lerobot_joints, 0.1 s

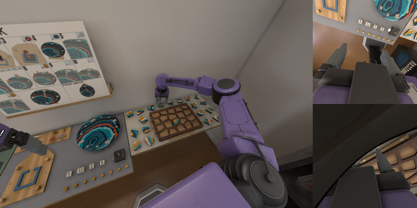R joints 101 43 63 74 -59 -83 82, 618 -314 64, 9 -6 -99, -49 -87 0, 58. L joints 156 68 53 122 -14 -125 93, 374 276 312, 0 0 -100, 0 -100 0, 94. Torso joints 775. Base. Camera 123 -34 632, 62 -30 -73, -43 -90 0
{"right_j1.pos": 100.5, "right_j2.pos": 43.2, "right_j3.pos": 63.2, "right_j4.pos": 74.2, "right_j5.pos": -58.6, "right_j6.pos": -83.2, "right_j7.pos": 82.2, "right_grip.pos": 62, "left_j1.pos": 156.3, "left_j2.pos": 67.6, "left_j3.pos": 52.5, "left_j4.pos": 121.6, "left_j5.pos": -14.1, "left_j6.pos": -125.1, "left_j7.pos": 92.9, "left_grip.pos": 100, "t1.pos": 775.4, "forward.pos": 0.0, "left.pos": 0.0, "turn_left.pos": 0.0}

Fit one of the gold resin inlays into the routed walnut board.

{"right_j1.pos": 100.4, "right_j2.pos": 43.0, "right_j3.pos": 63.2, "right_j4.pos": 73.8, "right_j5.pos": -58.9, "right_j6.pos": -82.7, "right_j7.pos": 81.8, "right_grip.pos": 62, "left_j1.pos": 156.3, "left_j2.pos": 67.6, "left_j3.pos": 52.5, "left_j4.pos": 121.5, "left_j5.pos": -14.1, "left_j6.pos": -125.1, "left_j7.pos": 92.8, "left_grip.pos": 100, "t1.pos": 775.3, "forward.pos": 0.0, "left.pos": 0.0, "turn_left.pos": 0.0}
